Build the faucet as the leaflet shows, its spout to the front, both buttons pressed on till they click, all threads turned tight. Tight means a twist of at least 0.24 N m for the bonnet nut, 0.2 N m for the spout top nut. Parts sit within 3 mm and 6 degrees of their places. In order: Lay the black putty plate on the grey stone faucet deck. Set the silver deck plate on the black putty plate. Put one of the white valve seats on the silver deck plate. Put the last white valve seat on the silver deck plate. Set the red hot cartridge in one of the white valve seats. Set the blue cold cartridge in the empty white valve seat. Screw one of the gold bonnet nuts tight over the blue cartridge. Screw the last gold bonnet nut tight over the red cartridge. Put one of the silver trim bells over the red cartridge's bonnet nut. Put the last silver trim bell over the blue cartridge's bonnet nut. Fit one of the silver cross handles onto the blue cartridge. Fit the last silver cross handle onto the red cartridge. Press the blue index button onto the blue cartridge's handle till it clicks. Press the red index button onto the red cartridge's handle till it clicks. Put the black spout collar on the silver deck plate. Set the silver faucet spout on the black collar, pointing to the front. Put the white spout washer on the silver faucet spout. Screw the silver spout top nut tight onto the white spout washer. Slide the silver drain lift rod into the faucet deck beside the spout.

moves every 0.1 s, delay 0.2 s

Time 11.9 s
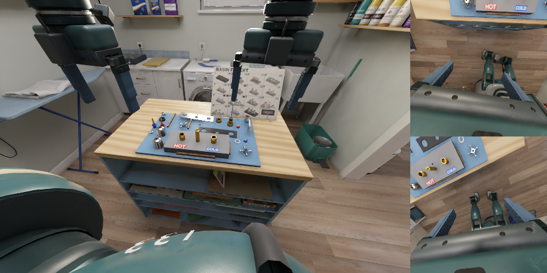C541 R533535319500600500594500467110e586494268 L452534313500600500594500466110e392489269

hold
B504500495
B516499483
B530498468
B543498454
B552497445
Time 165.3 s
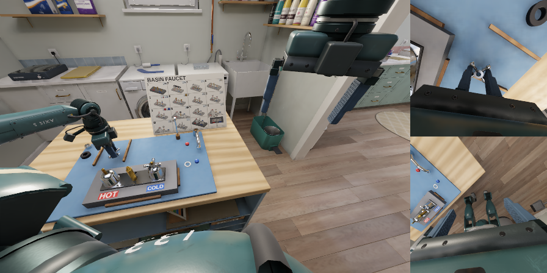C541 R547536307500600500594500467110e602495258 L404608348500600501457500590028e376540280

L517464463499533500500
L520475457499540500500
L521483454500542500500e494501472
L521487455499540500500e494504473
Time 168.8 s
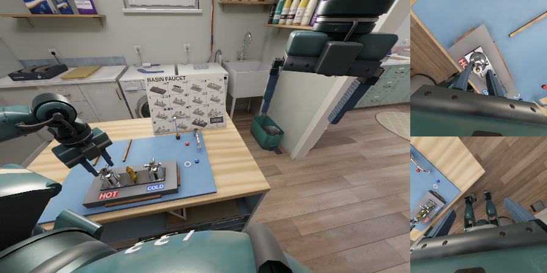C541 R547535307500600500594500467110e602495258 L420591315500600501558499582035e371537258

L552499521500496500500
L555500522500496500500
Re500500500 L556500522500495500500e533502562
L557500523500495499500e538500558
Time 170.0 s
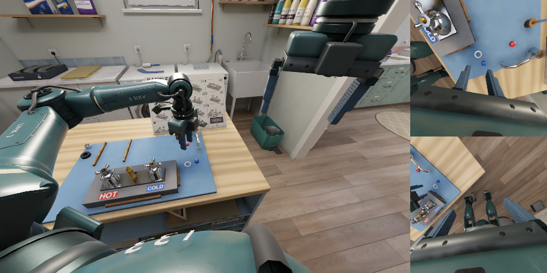C541 R547536307500600500594500467110e601495258 L486591341500600500541500591035e414541321

L501536501
L499522500501500500500
L500510500
L500503500
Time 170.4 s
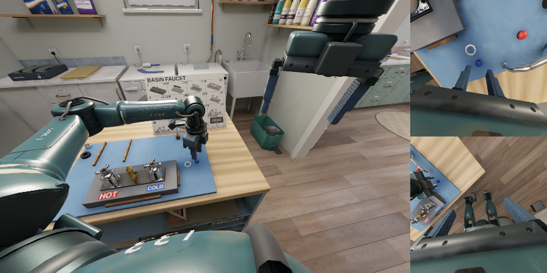C541 R547536307500600500594500467110e602495258 L493609344501600499540501592035e420549323

hold
hold
hold
L499507500
L499514500
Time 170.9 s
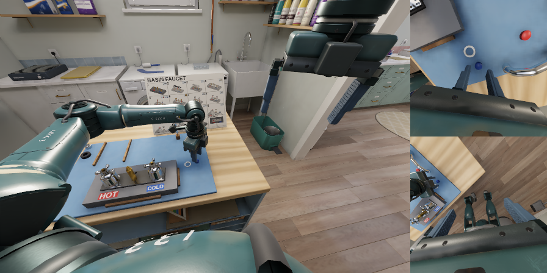C541 R547536307500600500594500467110e602495258 L493611344500600500540500592035e420550323

L499517500
L500516500
L501510500
hold
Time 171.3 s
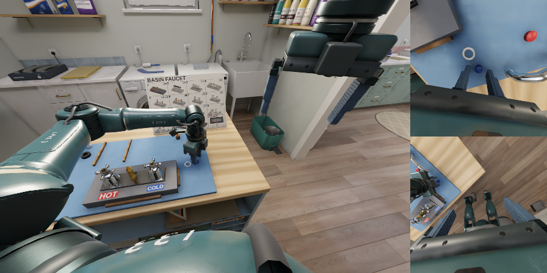C541 R547536307500600500594500467110e602495258 L492616344500600500540500592035e420552323

hold
L499500500500500500478
hold
L500500500
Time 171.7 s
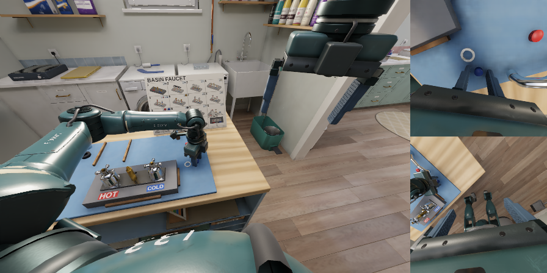C541 R547536307500600500594500467110e602495258 L493619344501600500540500592035e421553323

hold
hold
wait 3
L500493500
L499484499
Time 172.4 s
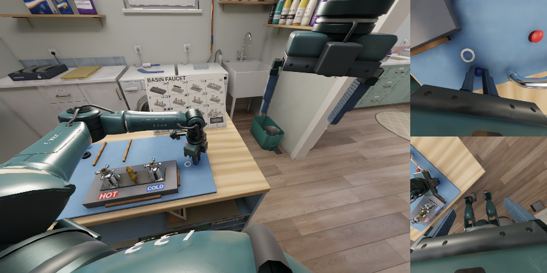C541 R547536307500600500594500467110e602495258 L492619344501600500540500592018e421553323

L495470497500501500500e494485500
L490460493500502500500e485478497
L479458486500503500500e475480491
L467461480499505500500
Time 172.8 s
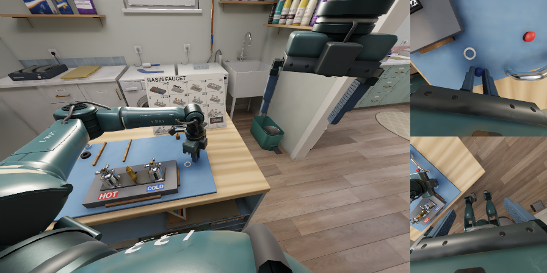C541 R547536307500600500594500467110e601495258 L492611343501600500540500592018e419550323

L459468475499507500500
L455475472499507501500
L455478471499507501500
L457481472499507500500
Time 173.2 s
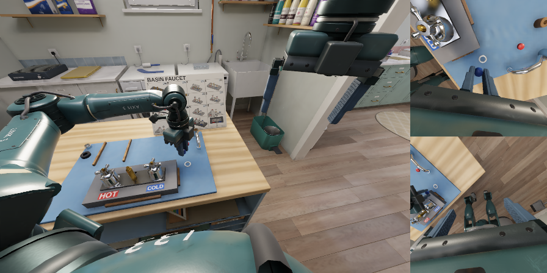C541 R547535307500600500594500467110e602495258 L478594335501600500547499588018e405542316

L464486477500506500500
L473494483500505501500
L485503491
L494510497
